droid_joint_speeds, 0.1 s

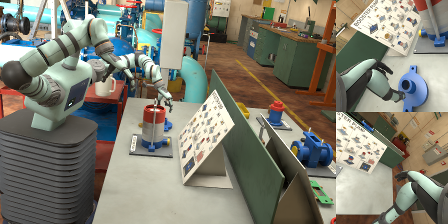R joints 153 98 -92 109 138 -120 95, 469 -331 356, -1 0 -100, 97 -26 -1, 81, tips 13 -23 96, 18 100 97, 3 101 98. L joints 89 83 -62 125 90 -77 77, 535 202 98, 0 -1 -100, -97 26 0, 35, tips 13 -6 104, 13 -72 105, 6 -36 62. Torso joints 126. Base. Camera 850 -1354 690, -17 92 -36, 97 22 10

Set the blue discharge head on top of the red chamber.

[0.00, 0.00, 0.00, 0.00, 0.00, 0.00, 0.00, 0.00, 0.000, 0.000, 0.000, 0.000, 0.000, 0.000, 0.000, 0.000, 0.000, -0.02, -0.01, -0.01, 0.00, -0.03, 0.01, 0.01, 0.56, 0.000, 0.000, 0.000, 0.000, 0.000, 0.000, 0.000, 0.000, 0.000, 0.000, 0.000, 0.000, 0.00]
